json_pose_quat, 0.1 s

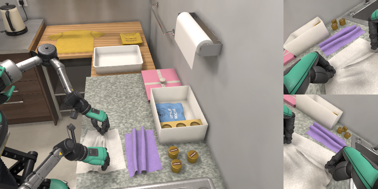R 512 -86 45, 4 18 -98, 100 5 5, 0, tips 14 49 119, 24 47 125, 3 49 125, -12 51 122, -28 53 109. L 514 79 42, 3 -18 -98, -100 5 -4, 0, tips 12 -47 123, 21 -51 126, 3 -56 128, -13 -50 122, -28 -50 110. Base. Camera 606 -669 890, 11 76 -64, 99 -14 0
{"right": {"position": [0.512, -0.086, 0.045], "rotation": [0.045, -0.684, -0.724, -0.079], "gripper": 0.000, "thumb": [0.014, 0.049, 0.119], "index": [0.024, 0.047, 0.125], "middle": [0.003, 0.049, 0.125], "ring": [-0.012, 0.051, 0.122], "little": [-0.028, 0.053, 0.109]}, "left": {"position": [0.514, 0.079, 0.042], "rotation": [0.050, 0.683, -0.725, 0.075], "gripper": 0.000, "thumb": [0.012, -0.047, 0.123], "index": [0.021, -0.051, 0.126], "middle": [0.003, -0.056, 0.128], "ring": [-0.013, -0.050, 0.122], "little": [-0.028, -0.050, 0.110]}, "base": [0.000, 0.000, 0.000]}

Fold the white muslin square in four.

{"right": {"thumb": [0.012, 0.045, 0.120], "index": [0.025, 0.052, 0.126], "middle": [0.002, 0.051, 0.126]}, "left": {"gripper": 0.075, "thumb": [0.014, 0.002, 0.125], "index": [0.023, -0.100, 0.127], "middle": [0.004, -0.103, 0.126], "ring": [-0.015, -0.096, 0.125], "little": [-0.033, -0.087, 0.110]}}
